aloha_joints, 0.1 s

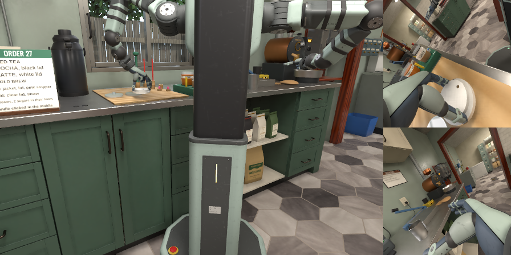R joints 80 108 50 130 -40 11 -32, 417 -377 1092, 76 63 -18, 64 -77 0, 81, tips 13 -16 101, 18 94 102, 3 95 103, -11 95 99. L joints 146 46 -63 122 -45 -26 -121, 232 403 968, 1 0 -100, -51 86 0, 71, tips 12 3 105, 19 -80 107, 5 -80 106, -8 -36 48. Torso joints 839. Base. Camera -902 2 1131, 95 12 -30, 12 -99 1
[2.540, 0.795, -1.095, 2.131, -0.787, -0.450, -2.111, 0.88, 0.012, 0.003, 0.105, 0.019, -0.080, 0.107, 0.005, -0.080, 0.106, -0.008, -0.036, 0.048, 1.398, 1.884, 0.867, 2.277, -0.701, 0.193, -0.565, 1.00, 0.013, -0.016, 0.101, 0.018, 0.094, 0.102, 0.003, 0.095, 0.103, -0.011, 0.095, 0.099, 0.839, 0.000, 0.000, 0.000]

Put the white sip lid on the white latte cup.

[2.565, 0.744, -1.097, 2.157, -0.791, -0.458, -2.079, 0.69, 0.013, -0.018, 0.107, 0.019, -0.073, 0.107, 0.005, -0.072, 0.105, -0.008, -0.036, 0.047, 1.398, 1.883, 0.866, 2.275, -0.701, 0.192, -0.564, 1.00, 0.013, -0.015, 0.101, 0.018, 0.095, 0.101, 0.003, 0.095, 0.103, -0.011, 0.095, 0.099, 0.839, 0.000, 0.000, 0.000]
